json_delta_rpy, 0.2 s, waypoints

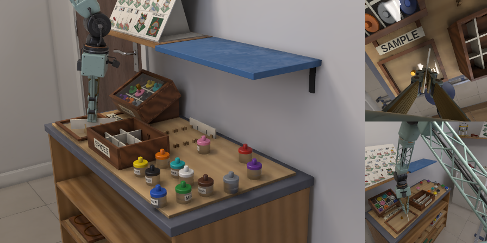R 712 -64 895, -12 7 -99, -50 -87 0, 3. Base. Camera 58 -1771 1480, 49 81 -33, 85 -53 -4

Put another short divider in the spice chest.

{"arm": {"position": {"x": 4.6, "y": -26.2, "z": 42.2}, "rotation": {"roll": -0.9, "pitch": -0.7, "yaw": -17.8}, "grip": 0.00}, "base": {"forward": 0.0, "left": -0.5, "turn_left": 0.0}}
